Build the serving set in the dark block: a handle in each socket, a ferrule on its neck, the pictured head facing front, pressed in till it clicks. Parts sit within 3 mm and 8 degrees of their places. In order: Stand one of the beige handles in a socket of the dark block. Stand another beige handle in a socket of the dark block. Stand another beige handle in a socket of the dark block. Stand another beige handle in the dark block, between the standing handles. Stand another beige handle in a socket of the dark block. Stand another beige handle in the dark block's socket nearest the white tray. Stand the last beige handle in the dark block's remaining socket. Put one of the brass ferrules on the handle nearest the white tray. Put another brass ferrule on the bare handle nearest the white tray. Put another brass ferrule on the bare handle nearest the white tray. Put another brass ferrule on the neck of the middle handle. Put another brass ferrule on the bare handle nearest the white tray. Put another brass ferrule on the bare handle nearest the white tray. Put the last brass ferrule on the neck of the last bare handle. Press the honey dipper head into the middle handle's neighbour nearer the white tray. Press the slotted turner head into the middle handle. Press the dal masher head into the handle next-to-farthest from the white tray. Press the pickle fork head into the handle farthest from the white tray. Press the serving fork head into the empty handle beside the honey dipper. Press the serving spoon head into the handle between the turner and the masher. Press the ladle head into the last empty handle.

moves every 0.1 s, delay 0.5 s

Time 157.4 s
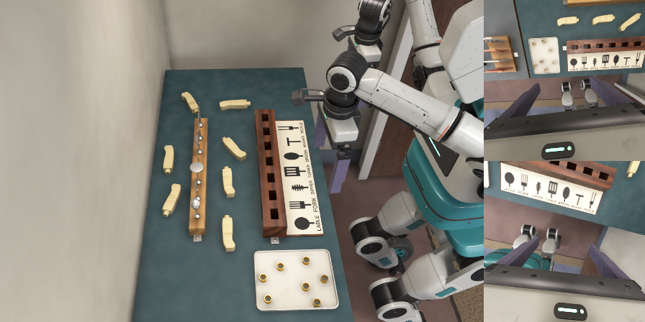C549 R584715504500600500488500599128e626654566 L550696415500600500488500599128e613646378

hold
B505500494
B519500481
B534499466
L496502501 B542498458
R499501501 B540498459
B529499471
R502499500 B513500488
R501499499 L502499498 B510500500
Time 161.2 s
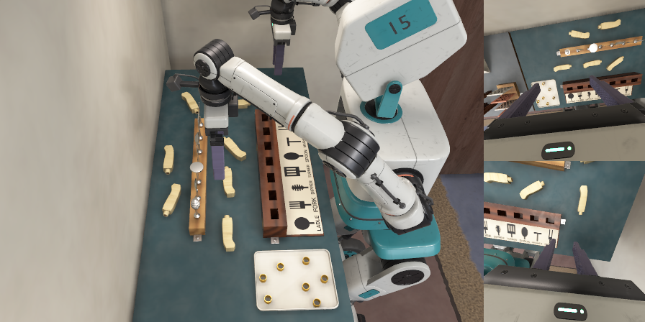C549 R531726547499600499496501600044e585692589 L488696424500600500497500600128e548646382

R493509509500499503500e513497500
R493509508500500504500
R493509508500500505500
R493509508500500505500e521484496
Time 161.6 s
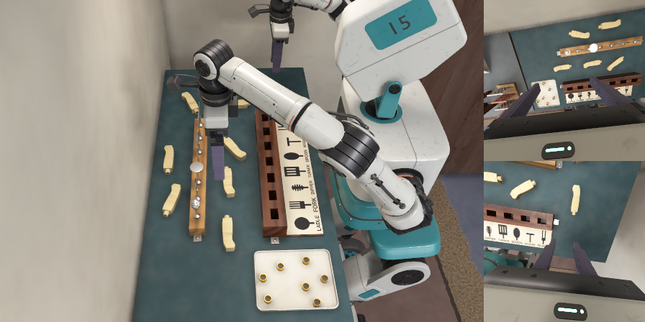C549 R530729554496600500496500600044e588698590 L488696424500600500497500600128e548646382

R492509508500499504500e519485496
R492509508500499504500
R492509507499500505500
R479519504499499513500
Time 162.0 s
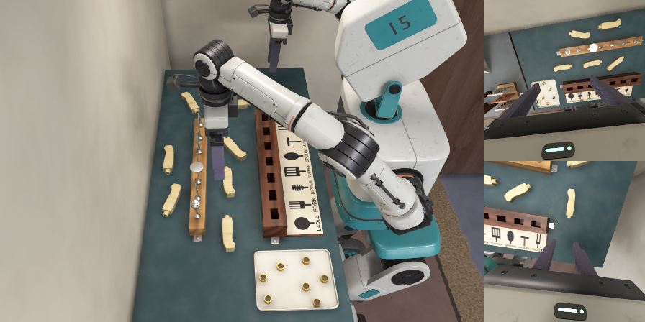C549 R527733558491600499495501600044e596694589 L488696424500600500497500600128e548646382

R463533500498498522500
R454539495498498528500
R453538491498498529500
R462537490498498524500e505497499
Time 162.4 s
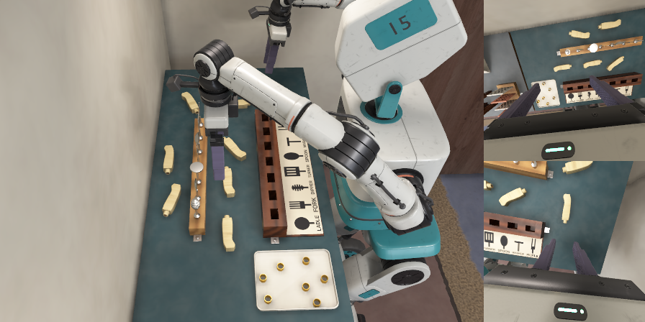C549 R523737562484599498494501600044e602690588 L488696424500600500497500600128e548646382

R475536491498498517500e495499501
R487530494498498509500
R495521497499499504500
R499511499
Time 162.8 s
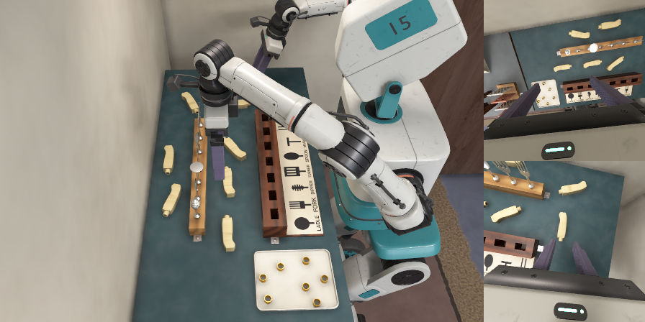C549 R505753561449586496492500600044e611689586 L489696424500600500497500600128e548646382

R500504499
hold
hold
hold
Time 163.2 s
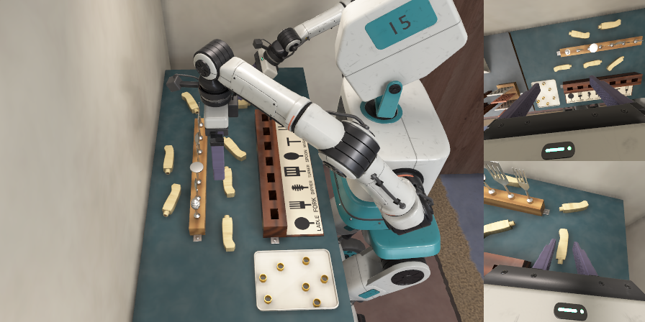C549 R498765559437577493489500599044e608690586 L488696424500600500497500600128e548645382

R500511499
R500520498
R500521499
R500515500
R500508500
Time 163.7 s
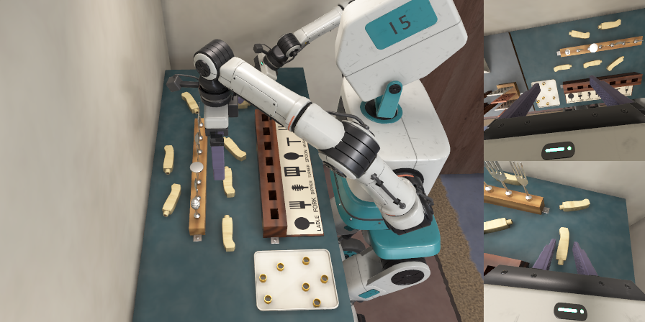C549 R498766558436577493490500599044e608690587 L488696424500600500497500600128e548645382

hold
hold
hold
R500500500500500500478
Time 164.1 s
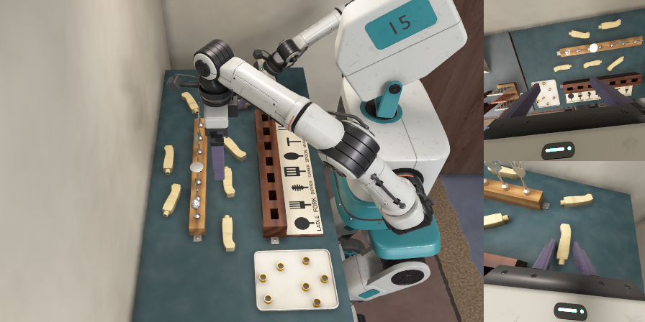C549 R498774558436577493490500599044e605692588 L488696424500600500497500600128e548645382

hold
hold
hold
hold
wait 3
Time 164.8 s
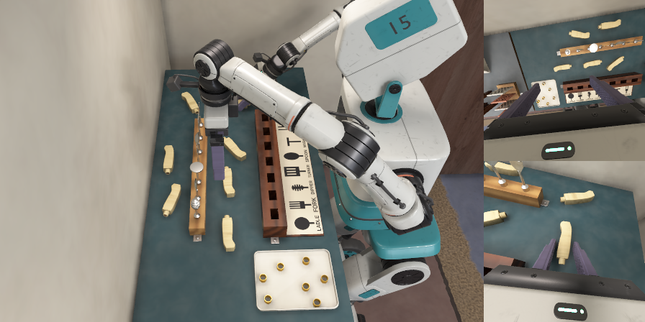C549 R498775558436577493490500599044e605692588 L488696424500600500497500600128e548645382

R501491497500500498490
R505476492501500494500
R511468482502501488500
R517468470502501482500
R521472463502501479500
R520477464502501478500
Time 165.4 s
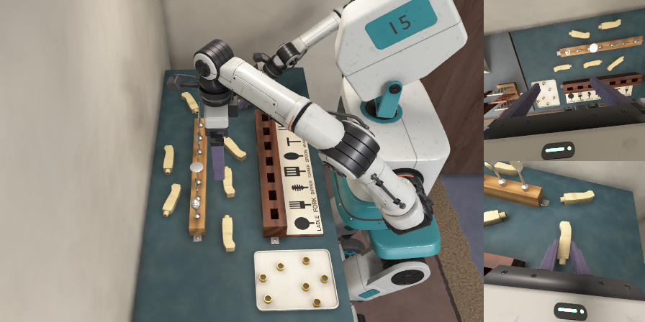C549 R498775558436577493490500599029e605692588 L488696424500600500497500600128e548645382

R518480466502502477500
R517482468501502477500e417548485
R515485469502501478500e425527477
R512486470503501479500e435506474
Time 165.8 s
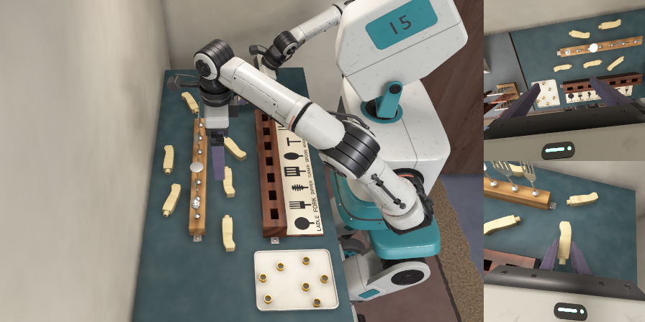C549 R505760546457590496491500600029e596697590 L489696424500600500497500600128e548645382

R511487470502501479500e448485475
R512487468502501478500e458471476 Le500500499
R515486460502501473500e456464468 Le500501499
R518485452502502469500e454463458
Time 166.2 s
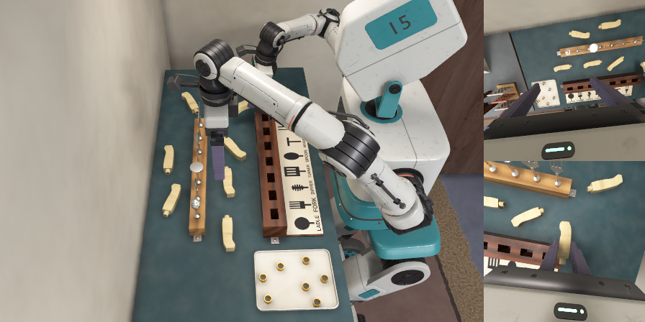C549 R511753534485599498493501600029e564715586 L488696424500600500497500600128e548646382

R519487449502502469500e459470455
R519492451502502473500e467480457
R515501464501502482500e480487470
R509508480500501490500e491492484
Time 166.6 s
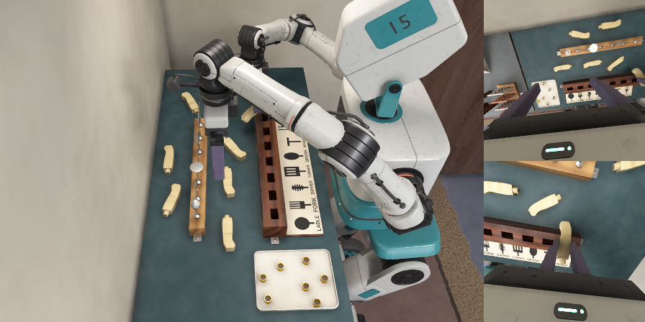C549 R517747517525597501494500600029e542705574 L489696424500600500497500600128e548645382

R504506492e497496494
R501503498499500499500e500500500
hold
hold
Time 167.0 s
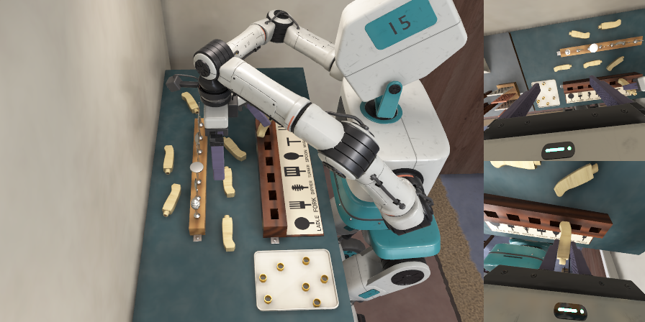C549 R524743497560580503497499600029e527695556 L488696424500600500497500600128e548646382

R500500500
hold
hold
R502504500502500501500
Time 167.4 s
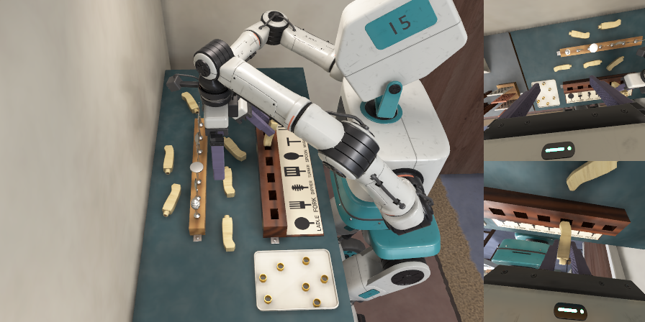C549 R525745495563578502497500600029e527694555 L488696424500600500497500600128e548646382

R503508500503501501500e500495498
R503507500e501493499
R503504500501500499500e501494499
R500504500500500496500e497502496
R496505500500500492500e492508490
R494508500501500488500e490507485
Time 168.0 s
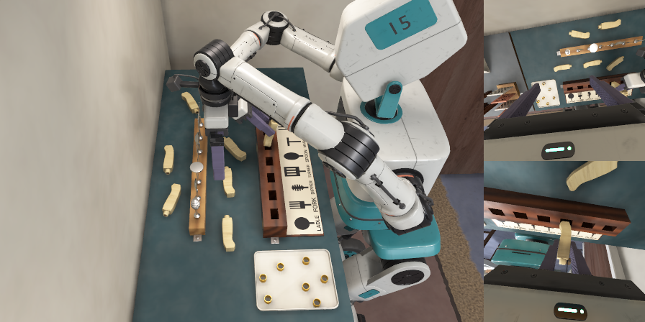C549 R526747495563578503498497600029e527693555 L488696424500600500497500600128e548646382

R493511499501500488500e489505481
R495515499500500492500e492508487
R498518500500500496500e495510493
R500518501
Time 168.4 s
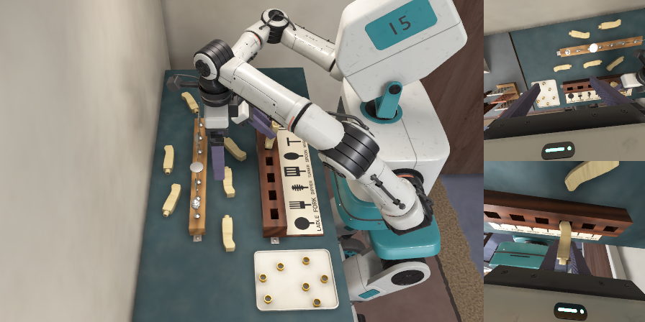C549 R525749495567574503498497600029e525693553 L489696424500600500497500600128e548646382

R500515500
R500508500
hold
R500500500
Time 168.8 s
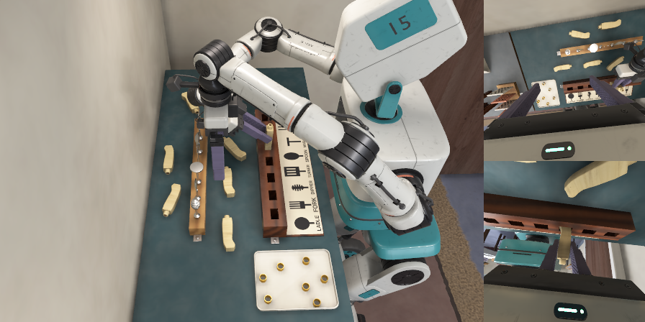C549 R523754495576565504497497600029e521697547 L488696424500600500497500600128e548646382

hold
R500500500500500500515
hold
hold
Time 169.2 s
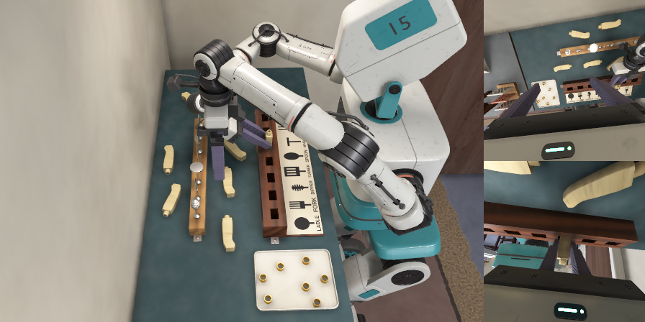C549 R523759495576564504498497600029e521699547 L488696424500600500497500600128e548646382

hold
R500497500
R500484500e501488499
R497472501500501502500e504475500
R486478504501509511500e512472513
R475492508501518519500e520478527
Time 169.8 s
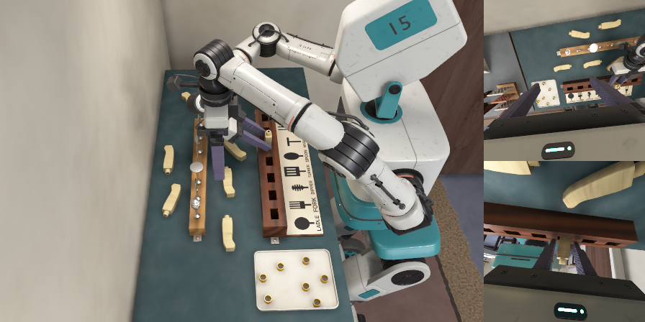C549 R523759495576564504498497600044e521699547 L488696424500600500497500600128e548646382

R471505510503523524500
R472512510505525527500
R473514509508525528500
R474515508510525527500
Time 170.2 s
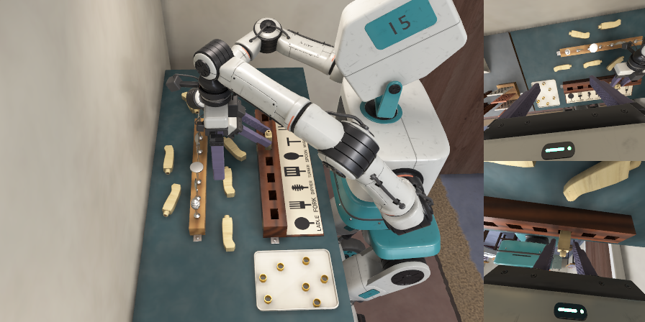C549 R522751495574567502500497600044e524691549 L489696424500600500497500600128e548646382

R474516508513525525500
R474516508514525524500
R475517508515523521500
R478517507514520517500
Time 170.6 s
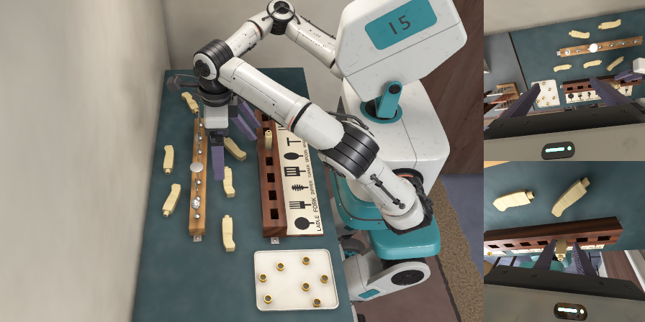C549 R509755500537592487540497592044e536685563 L489696424500600500497500600128e548646382

R484517505511514511500
R491515503507508507500
R496509502503504503500
hold
